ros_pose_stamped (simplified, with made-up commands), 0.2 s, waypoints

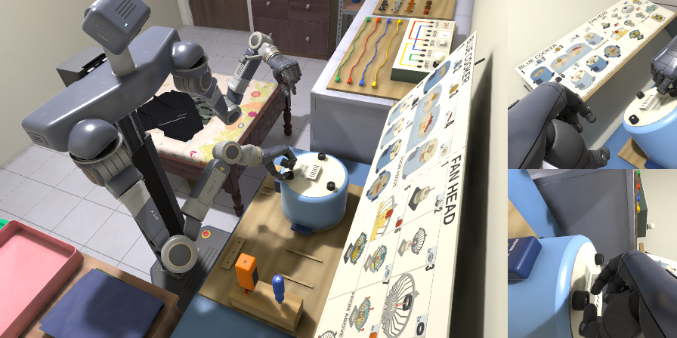R 462 105 193, 66 0 -75, 16 98 15, 5, tips 17 33 106, 18 62 108, 7 44 72, -10 40 64, -21 39 57. L 364 360 313, 50 -36 -79, -64 46 -62, 22, tips 15 -21 124, 15 -73 126, 7 -44 74, -10 -40 66, -21 -40 59. Base. Camera 758 -603 1003, -37 60 -71, 90 42 -10
right_pose: {position: {x: 0.4615, y: 0.1052, z: 0.1930}, orientation: {x: 0.102, y: 0.930, z: 0.039, w: 0.352}}
right_gripper: {position: 0.0049}
right_thumb: {thumb_x: 0.0173, thumb_y: 0.0327, thumb_z: 0.1065}
right_index: {index_x: 0.0180, index_y: 0.0615, index_z: 0.1084}
right_middle: {middle_x: 0.0068, middle_y: 0.0436, middle_z: 0.0719}
right_ring: {ring_x: -0.0100, ring_y: 0.0401, ring_z: 0.0636}
right_little: {little_x: -0.0213, little_y: 0.0392, little_z: 0.0574}
left_pose: {position: {x: 0.3641, y: 0.3598, z: 0.3129}, orientation: {x: -0.429, y: 0.842, z: -0.290, w: 0.149}}
left_gripper: {position: 0.0224}
left_thumb: {thumb_x: 0.0154, thumb_y: -0.0209, thumb_z: 0.1244}
left_index: {index_x: 0.0151, index_y: -0.0728, index_z: 0.1256}
left_middle: {middle_x: 0.0066, middle_y: -0.0438, middle_z: 0.0744}
left_ring: {ring_x: -0.0100, ring_y: -0.0404, ring_z: 0.0659}
left_little: {little_x: -0.0213, little_y: -0.0396, little_z: 0.0591}
base: {forward: 0.0000, left: 0.0000, turn_left: 0.000}

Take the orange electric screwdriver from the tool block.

right_pose: {position: {x: 0.4620, y: 0.1050, z: 0.1944}, orientation: {x: 0.102, y: 0.930, z: 0.039, w: 0.352}}
right_gripper: {position: 0.0047}
right_thumb: {thumb_x: 0.0174, thumb_y: 0.0325, thumb_z: 0.1064}
right_index: {index_x: 0.0180, index_y: 0.0615, index_z: 0.1083}
right_middle: {middle_x: 0.0067, middle_y: 0.0437, middle_z: 0.0720}
right_ring: {ring_x: -0.0100, ring_y: 0.0404, ring_z: 0.0645}
right_little: {little_x: -0.0213, little_y: 0.0394, little_z: 0.0591}
left_pose: {position: {x: 0.3642, y: 0.3599, z: 0.3128}, orientation: {x: -0.429, y: 0.842, z: -0.290, w: 0.149}}
left_gripper: {position: 0.0227}
left_thumb: {thumb_x: 0.0159, thumb_y: -0.0209, thumb_z: 0.1244}
left_index: {index_x: 0.0149, index_y: -0.0727, index_z: 0.1256}
left_middle: {middle_x: 0.0065, middle_y: -0.0439, middle_z: 0.0746}
left_ring: {ring_x: -0.0101, ring_y: -0.0403, ring_z: 0.0654}
left_little: {little_x: -0.0210, little_y: -0.0396, little_z: 0.0591}
base: {forward: -0.0001, left: -0.0001, turn_left: 0.000}
